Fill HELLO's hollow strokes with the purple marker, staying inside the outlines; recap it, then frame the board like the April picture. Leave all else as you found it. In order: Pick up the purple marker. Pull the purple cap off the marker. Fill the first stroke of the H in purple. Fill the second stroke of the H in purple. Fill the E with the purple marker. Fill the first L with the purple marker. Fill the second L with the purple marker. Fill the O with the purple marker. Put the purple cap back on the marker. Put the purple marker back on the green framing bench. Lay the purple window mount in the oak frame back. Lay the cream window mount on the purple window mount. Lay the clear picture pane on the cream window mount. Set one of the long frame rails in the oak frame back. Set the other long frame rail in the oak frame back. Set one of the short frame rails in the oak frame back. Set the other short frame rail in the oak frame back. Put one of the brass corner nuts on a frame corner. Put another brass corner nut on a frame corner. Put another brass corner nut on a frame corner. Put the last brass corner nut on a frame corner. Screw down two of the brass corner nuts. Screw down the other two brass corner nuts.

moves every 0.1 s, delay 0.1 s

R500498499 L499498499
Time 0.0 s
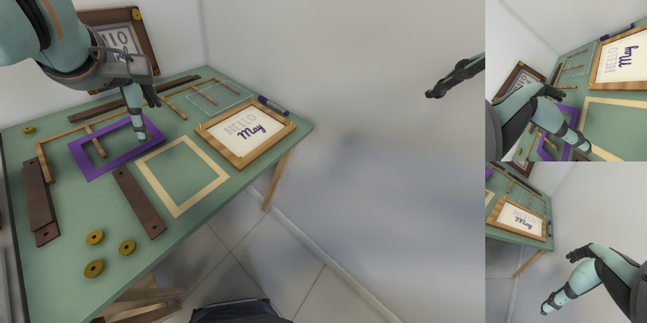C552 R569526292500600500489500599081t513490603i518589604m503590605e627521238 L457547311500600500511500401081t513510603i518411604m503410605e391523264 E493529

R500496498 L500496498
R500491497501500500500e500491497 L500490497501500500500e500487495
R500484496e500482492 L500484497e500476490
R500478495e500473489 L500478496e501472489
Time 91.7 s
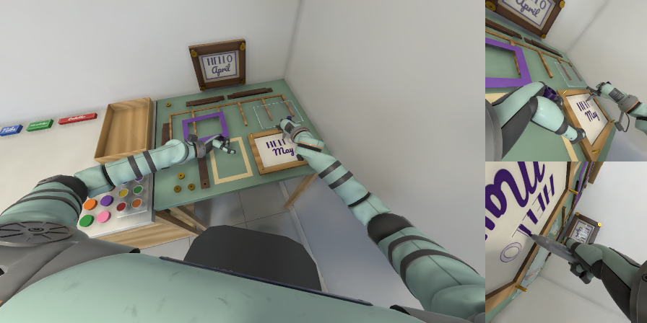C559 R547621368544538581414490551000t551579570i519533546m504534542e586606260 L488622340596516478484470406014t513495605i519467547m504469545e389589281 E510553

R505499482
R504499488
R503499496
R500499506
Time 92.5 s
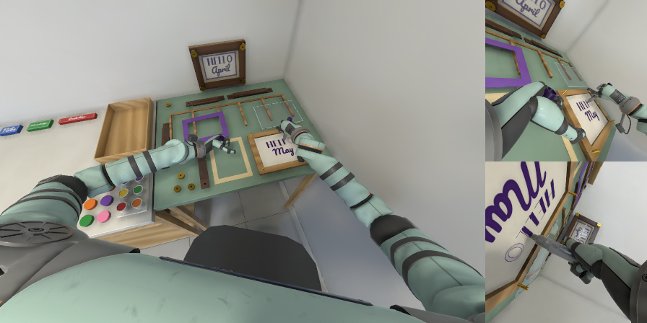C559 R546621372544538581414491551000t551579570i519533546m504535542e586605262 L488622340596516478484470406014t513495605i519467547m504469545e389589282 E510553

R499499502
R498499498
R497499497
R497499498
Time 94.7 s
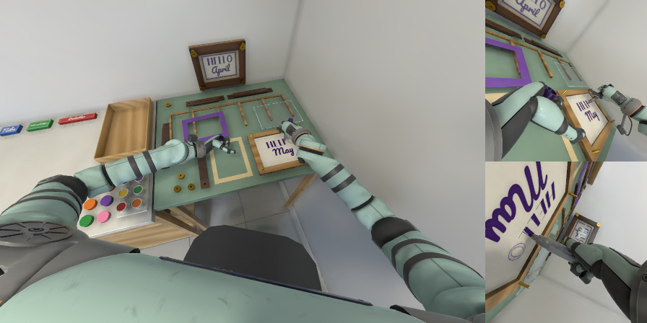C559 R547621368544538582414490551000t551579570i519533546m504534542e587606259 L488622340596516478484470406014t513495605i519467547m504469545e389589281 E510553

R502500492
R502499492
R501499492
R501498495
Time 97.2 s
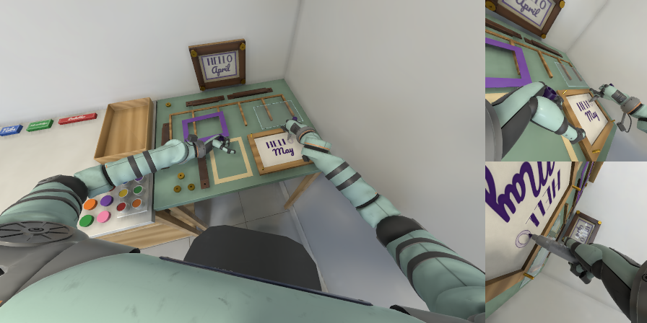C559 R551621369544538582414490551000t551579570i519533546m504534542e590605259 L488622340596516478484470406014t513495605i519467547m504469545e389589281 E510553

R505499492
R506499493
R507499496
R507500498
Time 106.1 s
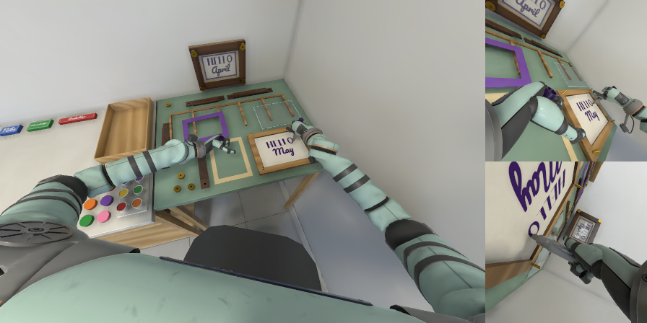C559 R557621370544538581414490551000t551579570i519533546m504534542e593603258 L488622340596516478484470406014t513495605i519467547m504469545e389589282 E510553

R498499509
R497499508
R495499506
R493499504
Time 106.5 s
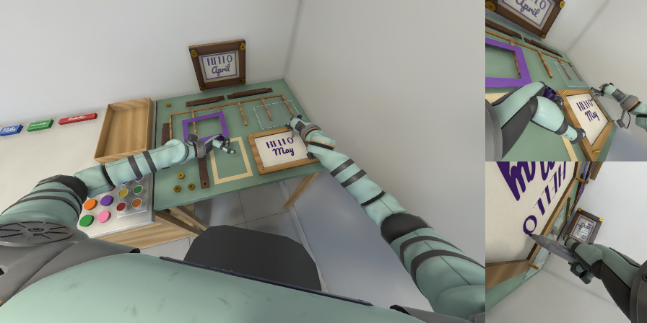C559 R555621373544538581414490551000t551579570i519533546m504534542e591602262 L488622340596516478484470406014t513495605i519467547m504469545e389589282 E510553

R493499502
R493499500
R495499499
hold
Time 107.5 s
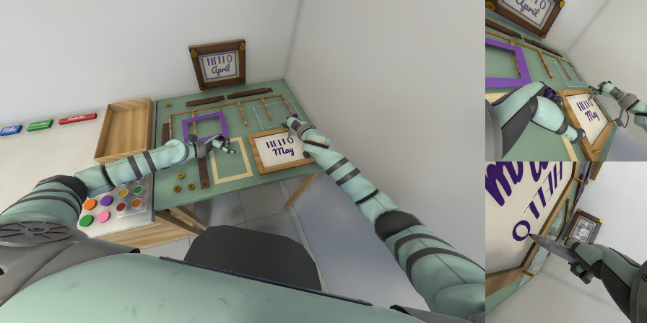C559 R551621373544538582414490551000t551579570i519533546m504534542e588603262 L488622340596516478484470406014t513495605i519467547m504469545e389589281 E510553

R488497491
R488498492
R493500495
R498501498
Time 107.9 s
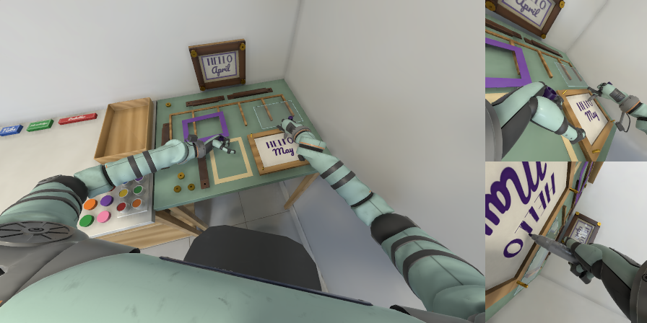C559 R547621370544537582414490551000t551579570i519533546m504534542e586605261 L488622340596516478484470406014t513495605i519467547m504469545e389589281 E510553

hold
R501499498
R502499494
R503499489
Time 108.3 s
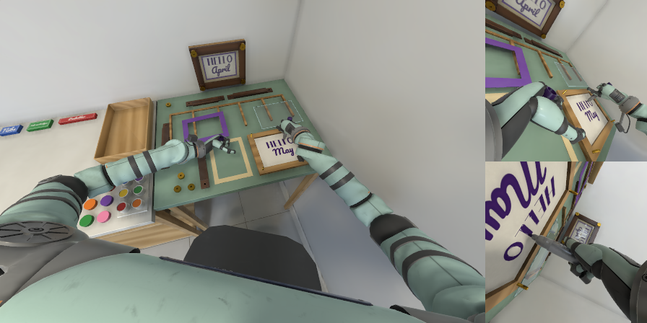C559 R547621369544538582414490551000t551579570i519533546m504534542e587605260 L488622340596516478484470406014t513495605i519467547m504469545e389589281 E510553

R504499487
R504499488
R503499492
R502499495
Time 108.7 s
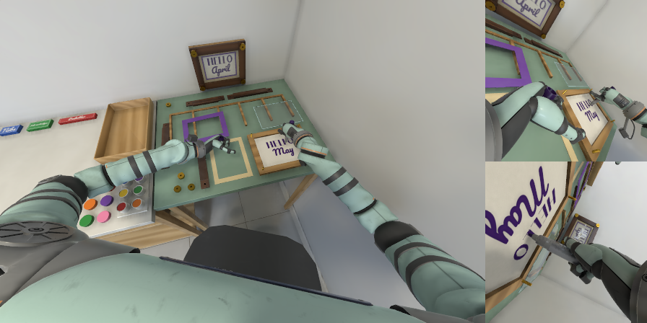C559 R548621365544538582414490551000t551579570i519533546m504534542e589607257 L488622340596516478484470406014t513495605i519467547m504469545e389589281 E510553

R500499497
R499499498
R498499498
R497499498
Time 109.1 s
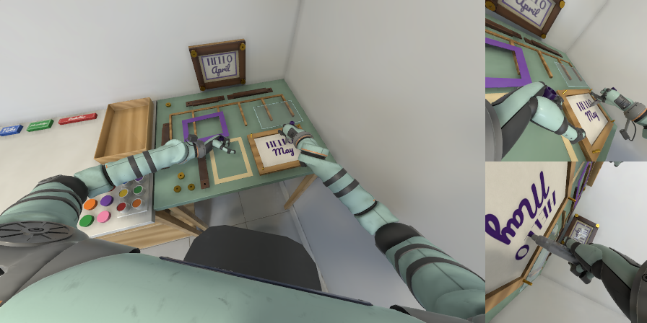C559 R547621365544538582414490551000t551579570i519533546m504534542e588607256 L488622340596516478484470406014t513495605i519467547m504469545e389589281 E510553

R497498498
R499496500
R499493505
R499492509
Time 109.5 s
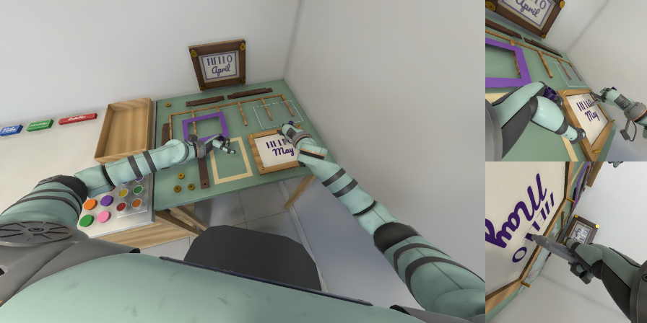C559 R547620365544537582414491551000t551579570i519533546m504534542e588607257 L488622340596516478484470406014t513495605i519467547m504469545e389589281 E510553

R499494506
hold
R500498499
hold
hold
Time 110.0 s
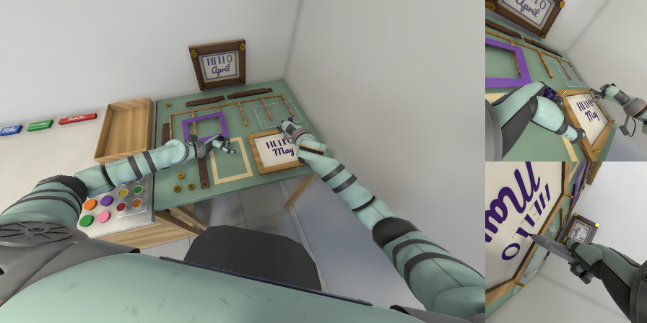C559 R546619367544537582414490551000t551579570i519533546m504534542e587606259 L488622340596516478484470406014t513495605i519467547m504469545e389589281 E510553

Re491507496
Re481514491
Re477515490
Re475514491
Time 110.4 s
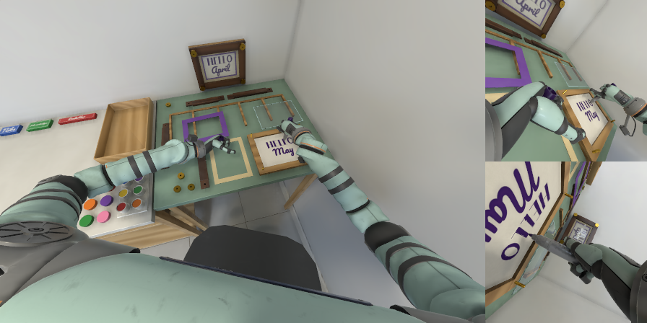C559 R546619367544538582414490550000t551579570i519533546m504534542e581610256 L488622340596516478484470406014t513495605i519467547m504469545e389589281 E510553

Re480510493
hold
hold
R500493499500500501500 L518502500503500500500
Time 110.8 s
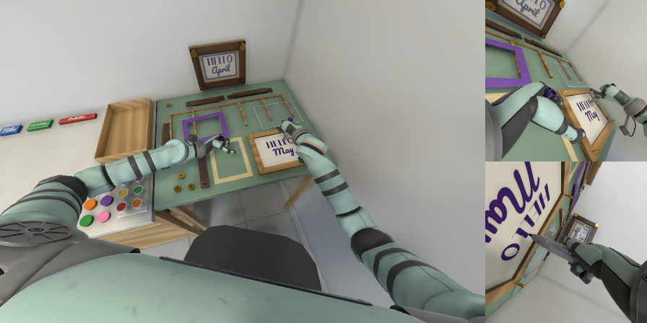C559 R546619367544537582414490551000t551579570i519533546m504534542e576613254 L488622340596516478484470406014t513495605i519467547m504469545e389589281 E510553

R497488497500498502500 L536505501506500500500
R489485495501495506500 L542507501507500501500
R481483492501492510500 L542507502508499501500
R477483490501490512500 L541506502508499501500
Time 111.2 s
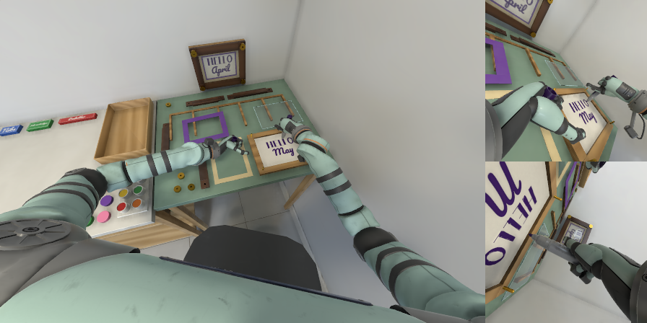C559 R539613365532541585412481543000t551579570i519533546m504534542e578612255 L507626342596518481484481403014t513495605i519467547m504469545e400592290 E510553

R477483490501489512500 L539506501507500501500
R477484490501489512500 L534508501506500501500
R477487491501491510500 L529509501505500501500
R478492492501493507500 L523508501504500500500
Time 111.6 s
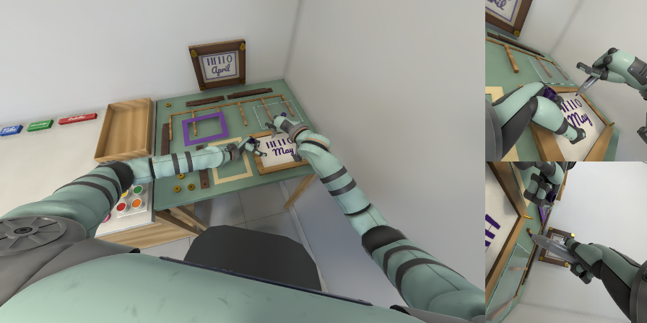C559 R528607361513543589411466530000t551579570i519533546m504534542e582610256 L522630342596521482484490402014t513495605i519467547m504469545e413596295 E510553

R482496493500496505500 L517507501503499500500
R487498494500498503500 L511505500502499501500
R492499496 L507502499
R497499498500499500500 L503500499501500500500
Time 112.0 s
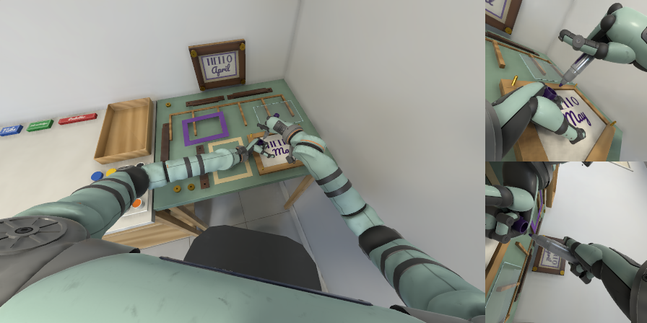C559 R524607360509544589411462527000t551579570i519533546m504534542e580611256 L526633343596522483484492402014t513495605i519467547m504469545e419600294 E510553

R499499499500499500500
R500498499
L500498499
hold
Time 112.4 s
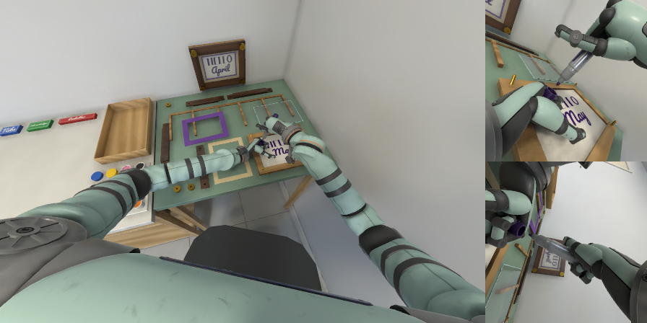C559 R523607360508544590411462526000t551579570i519533546m504534542e581611256 L526633343596522483484493401014t513495605i519467547m504469545e420602292 E510553

hold
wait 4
L499497498
hold
L500498499
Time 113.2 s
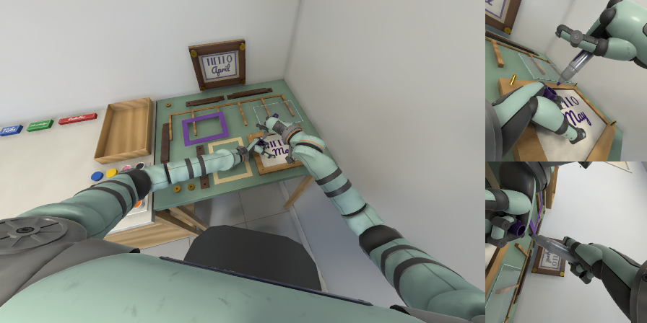C559 R523607360508544590411462526000t551579570i519533546m504534542e581610256 L526633343596521483484493401014t513495605i519467547m504469545e419601293 E510553

hold
R499501499
R498505500498500499500
R497508500
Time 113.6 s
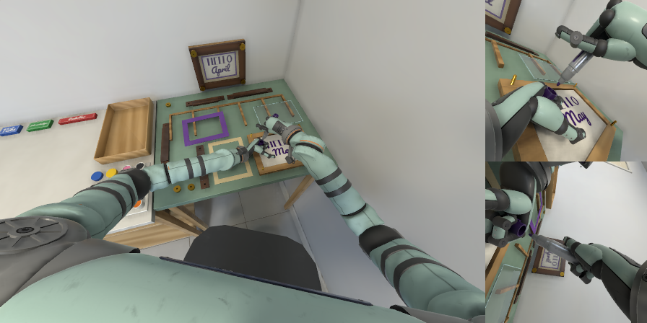C559 R523608360508544589411463527000t551579570i519533546m504534542e580611256 L526633343596522483484493401014t513495605i519467547m504469545e420602293 E510553

R497509499499499499500
R497508498
R498507498500500500500
R498506498
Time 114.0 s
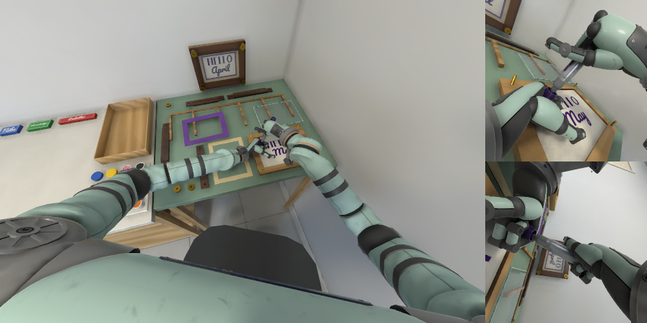C559 R522613360508546589411464527000t551579570i519533546m504534542e579611255 L526633343596522483484493401014t513495605i519467547m504469545e420602292 E510553

R498504498
R499502498
hold
hold
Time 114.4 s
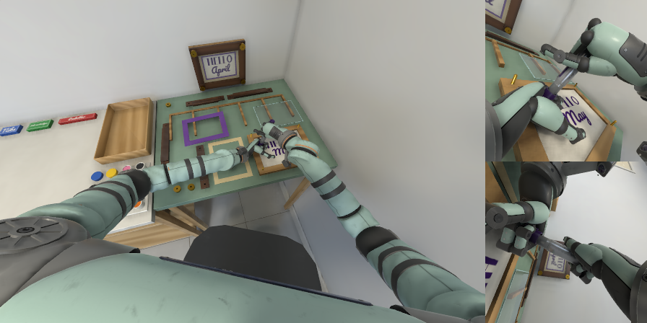C559 R521614360508546589411464527000t551579570i519533546m504534542e579612255 L526633343596521483485492401014t513495605i519467547m504469545e420602292 E510553

hold
hold
R500497499
R501495500
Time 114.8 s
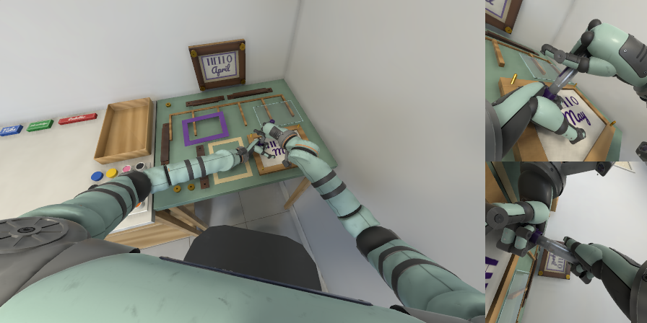C559 R521614360508546588411464527000t551579570i519533546m504534542e579611255 L526633343596520483485492401014t513495605i519467547m504469545e420603291 E510553

R500497501
R499500501
R498500499
R498499498
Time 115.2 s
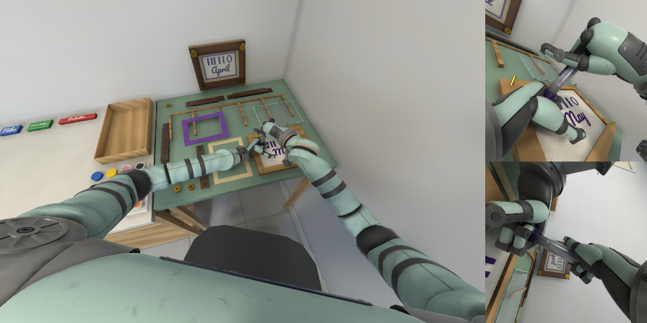C559 R521614360508546588411464527000t551579570i519533546m504534542e579611256 L526633343596521483484492401014t513495605i519467547m504469545e420602292 E510553

R499499497
R500499496
R501499497
R502499498
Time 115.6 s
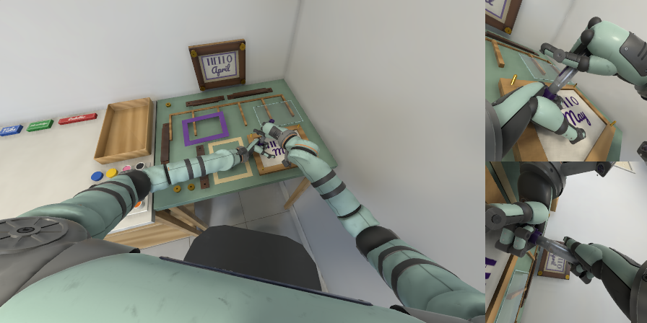C559 R521614359508546589410464527000t551579570i519533546m504534542e579612255 L526632343596521483485493401014t513495605i519467547m504469545e420602292 E510553

R502499499
R502499500
R501499501
R500498502
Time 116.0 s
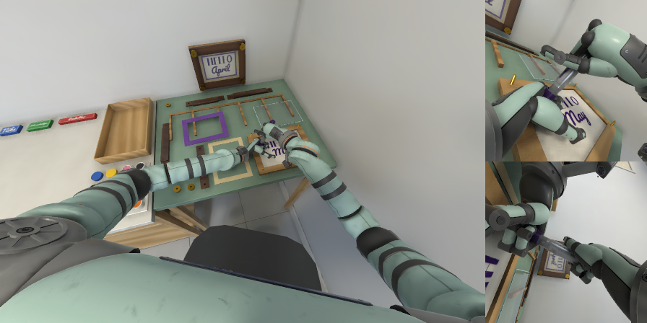C559 R522614360508546589411464527000t551579570i519533546m504534542e579612255 L526633343596522483484493401014t513495605i519467547m504469545e420602293 E510553

R499498501
R498498500
R498499499
R499501497
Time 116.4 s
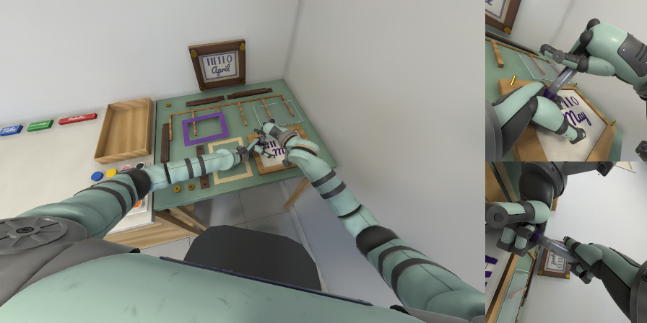C559 R521614360508546589411464527000t551579570i519533546m504534542e579611255 L526633343596522483484493402014t513495605i519467547m504469545e420602292 E510553

hold
hold
hold
R499503499
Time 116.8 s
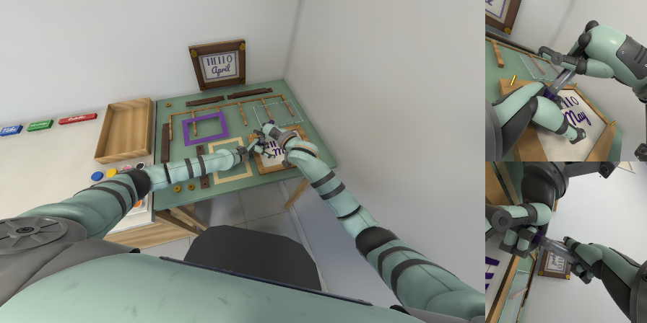C559 R521615360508546589411464527000t551579570i519533546m504534542e579612255 L526633343596522483484493402014t513495605i519467547m504469545e420602293 E510553

R497507498
R497508498
R498508498
R498508498
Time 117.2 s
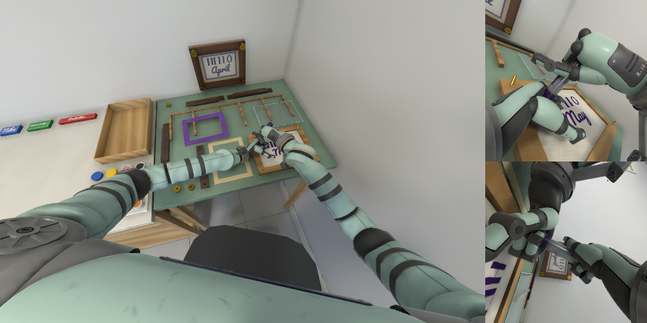C559 R520618359508546589411464527000t551579570i519533546m504534542e577613254 L526633343596521483484492402014t513495605i519467547m504469545e420602292 E510553

R498510498
R498511498
R498511498
hold
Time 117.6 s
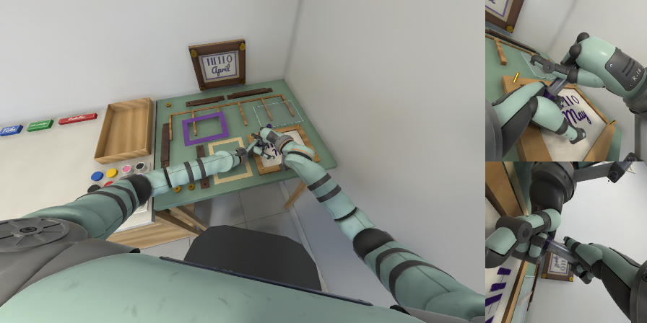C559 R519620359507547588411463527000t551580569i518533546m504534542e577613254 L525633342597519484485491401014t513495605i519467547m504469545e420605289 E510553

hold
hold
R500509499
R499510499
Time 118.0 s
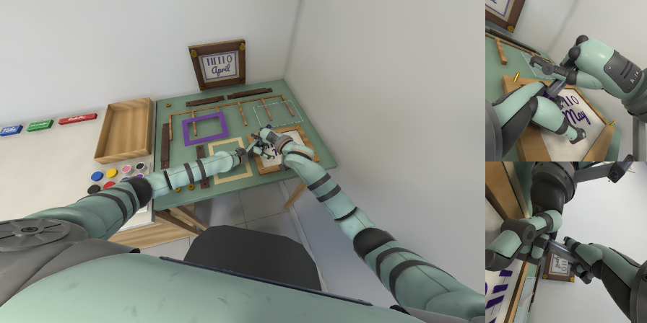C559 R519620359506548587411463527000t551580570i518533546m504534541e577612254 L525633342597519484485491402014t513495605i519467547m504469545e420605288 E510553

hold
hold
hold
R503500501
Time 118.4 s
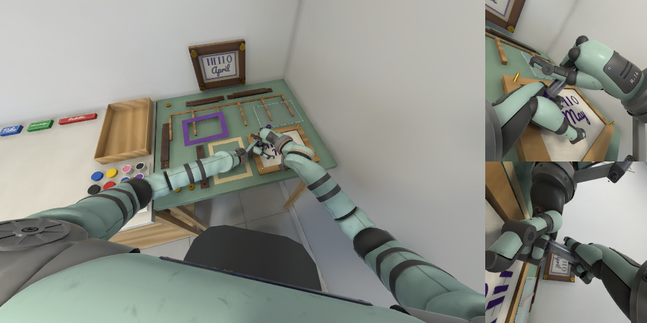C559 R519620359506549587411463527000t550580570i518533546m504534541e577612255 L525633342597518484485491402014t513495605i519467547m504469545e420606287 E510553

R505492501
R504490501
R502493501
R501495500
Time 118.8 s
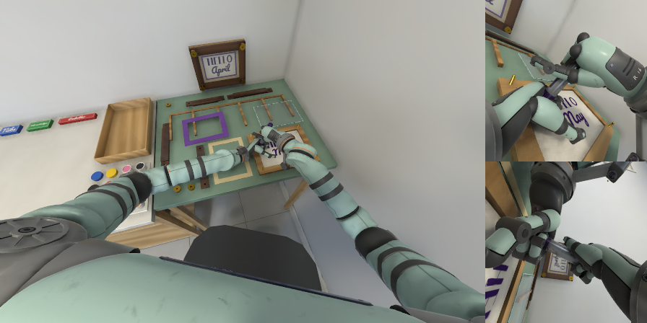C559 R520617359508546588411464527000t551579570i519533546m504534542e578612254 L526632343596521483484493402014t513495605i519467547m504469545e420602292 E510553

hold
hold
hold
R500499499
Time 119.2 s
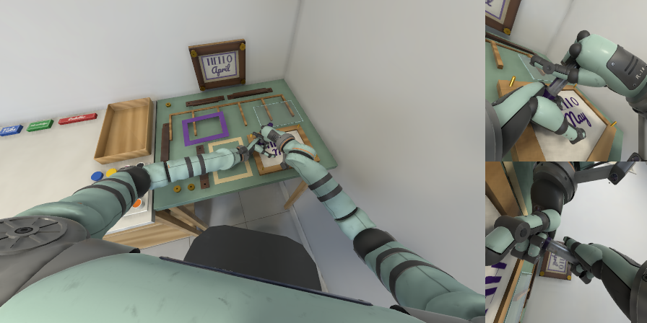C559 R520617359509545589411464527000t551579570i519533546m504534542e577613254 L526633343596522483484493401014t513495605i519467547m504469545e420600294 E510553

R499500498
R500500498
hold
hold
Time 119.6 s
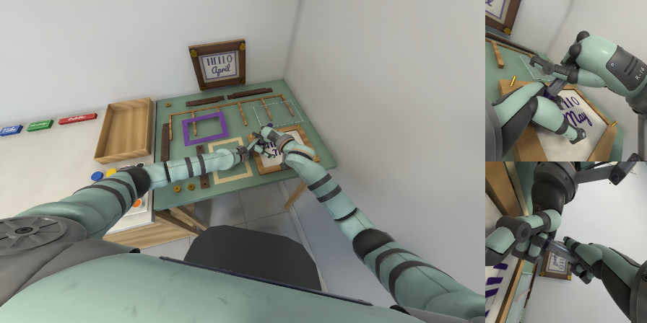C559 R520618359508545589411464527000t551579570i519533546m504534542e577613254 L526633343596522483484493401014t513495605i519467547m504469545e420601293 E510553

hold
Ri500503498m500502500
Rt500501500i500503507m500500512
Rt501501499i500510526m500506533
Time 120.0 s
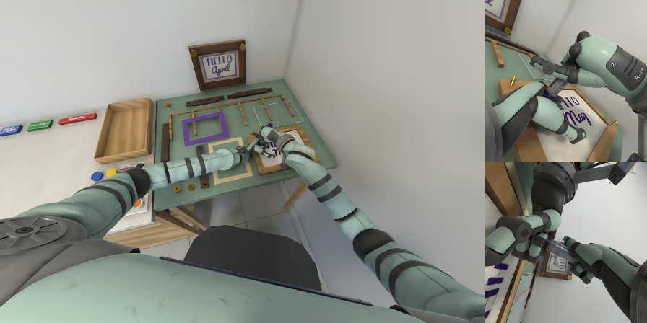C559 R520618359508545589411464527000t552579569i519532550m504533548e577613254 L526633343596522483485493401015t513495605i519467547m504469545e420601293 E510553

Rt501501499i501531539m500529547
Rt502500498i500534533m500539539
Rt502501498i501529517m500531520
Ri501511504
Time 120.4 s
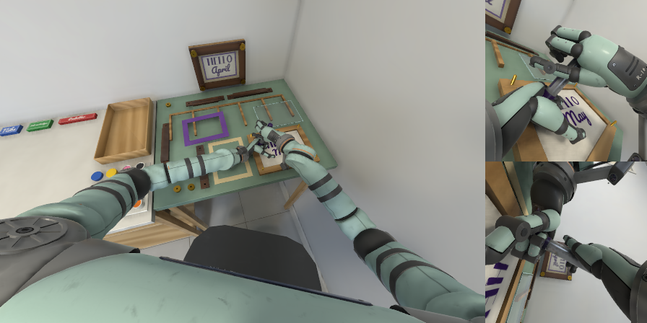C559 R520618359508546589411464527000t555580567i519566588m504568593e578613254 L526633343596522483484492402014t513495605i519467547m504469545e420601293 E510553

Ri501504500m500505501
Rt498501499
R498497500t496502499i500501500 L498497498
R488491500499499500500t497501499e491500507 L488495498499499500500
R477484501497498500500t501499500e486498513 L477492497497500500500
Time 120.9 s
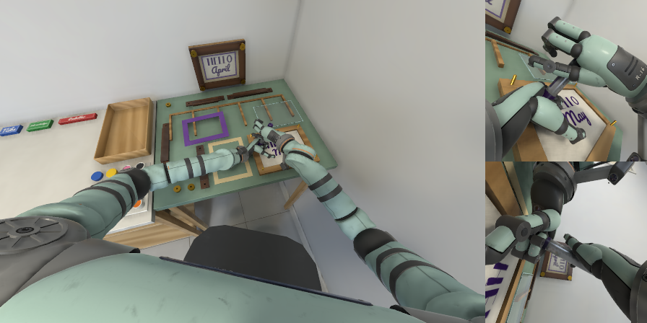C559 R519617359508546589411464527000t553582566i520568588m504570594e576613255 L525632343596521483484492402014t513495605i519467547m504469545e417600294 E510553

R472480502496497500500t502498501e485495517 L471490497496500499500
R471480502496497500500t502498501 L470490497495500499500
R472480501496497500500t502498501 L472490496495500499500
R473480501496497500500e494486524 L473490496496500499500
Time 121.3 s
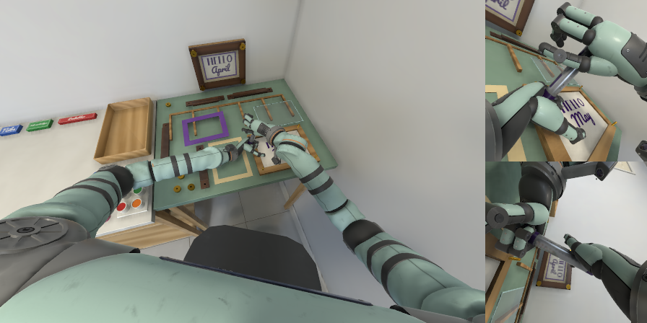C559 R507610360504551586409466525000t554580567i519568588m504571594e569610262 L513629342596520482485485402014t513495605i519467547m504469545e406595291 E510553

R473480501497496500500e500480528 L472490496496500499500
R473480501497496500500t499501500e500478529 L472490497496501500500
R473480501496497500500e495478528 L473490497496501500500
R473481501496497500500e490480524 L473490496495500499500
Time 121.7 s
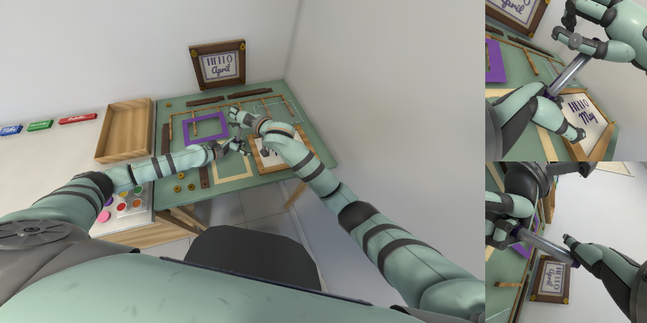C559 R493601361500556583408468522000t555580567i519568588m504571594e568602274 L498625341596518480484478404014t513495605i519467547m504469545e396594285 E510553

R473480501497497500500e490477524 L472490496495500499500e483494486
R475481499498497500500e491478521 L475491497496500499500e485495487
R486489493501496500500e498491508 L485494498e492498492
R496498487506495500500 Le498501497
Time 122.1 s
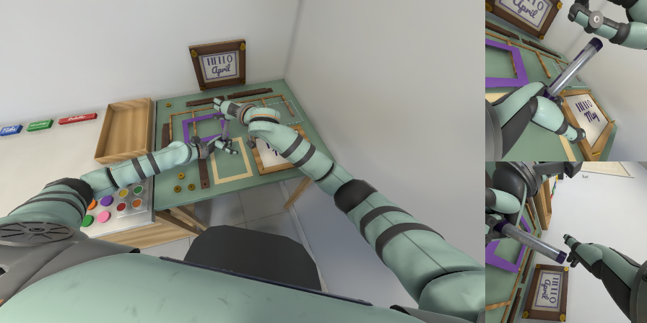C559 R484595361497558581407469519000t554580567i519568588m504571594e565595281 L488623340597516479484472405014t513495605i519467547m504469545e390591279 E510553

R501502484509495500500
R502503483509495500500
R501503483509495500500
R501503484509495500500
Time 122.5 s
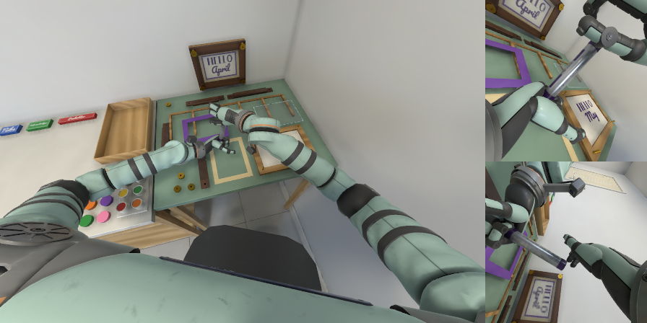C559 R483596355491548587406467508000t554580567i519568588m504571594e568600276 L488622340597515479484472405014t513495605i519467547m504469545e389591279 E510553

R501503484509495499500
R501503484509495499500
R501503484509494500500
R501503484508495500500
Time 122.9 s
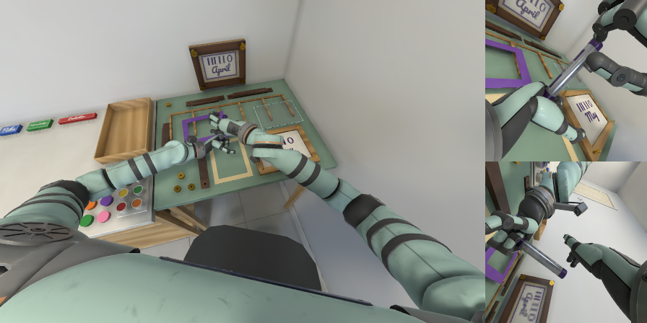C559 R483597348485536592405468497000t554580567i519568588m504571594e573603271 L488622340597515479484472405014t513495605i519467547m504469545e390591279 E510553

R501503486508496500500
R501502488507496500500
R501500491505497500500
R501500494503498500500
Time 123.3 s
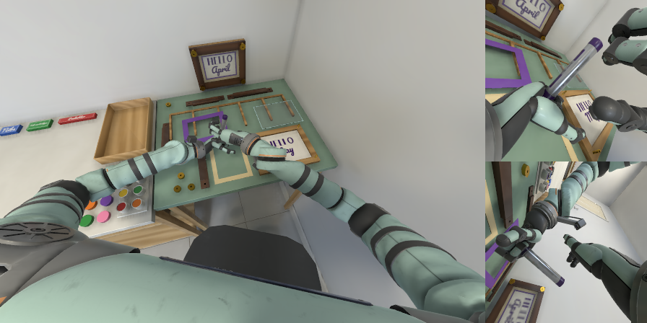C559 R483598343478525594406469487000t554580567i519568588m504571594e575605267 L488622340597515479484472405014t513495605i519467547m504469545e389591279 E510553

hold
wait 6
L501499499
hold
hold
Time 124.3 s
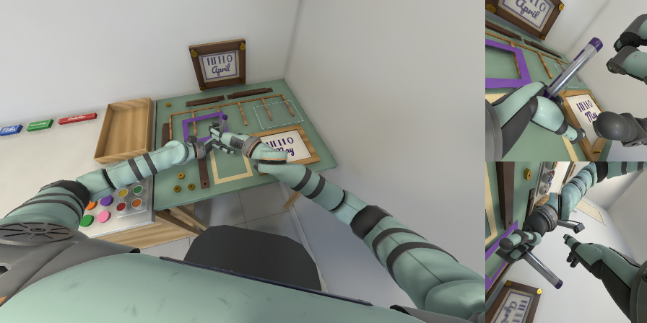C559 R483599342477524594406469485000t554580567i519568588m504571594e576606267 L488622340597515479484472405014t513495605i519467547m504469545e390591279 E510553

hold
Rt502498502i500501502
Rt510483512i499505510m500503503
Rt505456527i499517514m500508507
Rt482433535i499518512m499514510
Rt454427525i499513506m499514508
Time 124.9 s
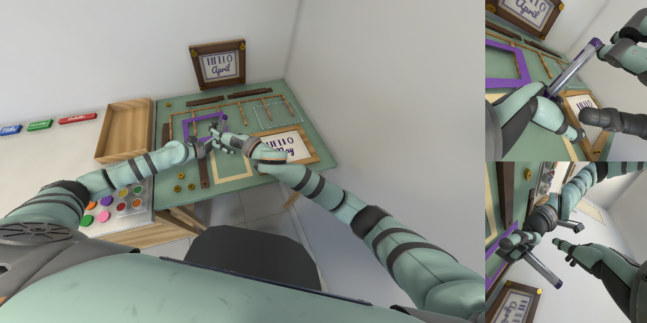C559 R483599342477524594406469485026t560543592i519584603m504579601e576606267 L488622340597515479484472405014t513495605i519467547m504469545e390591279 E510553

Rt454447511i499504502m499508504
Rt473473500i499498501m500504501
Rt492488497i499500500m500503500
Rt494495498i500501499
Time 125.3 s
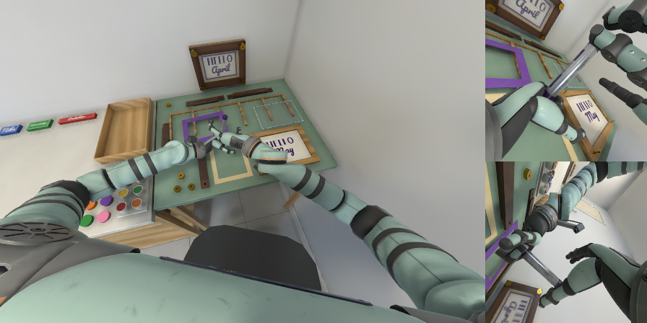C559 R483599342477524594406469485081t518492604i517587605m503588605e576606267 L488622340597515479484472405014t513495605i519467547m504469545e390591279 E510553

Rt495497499
Rt496508501i500493501m500494501
R500499501t498515501i500487501m500488500
R500500502t499516501i500484501m500487500
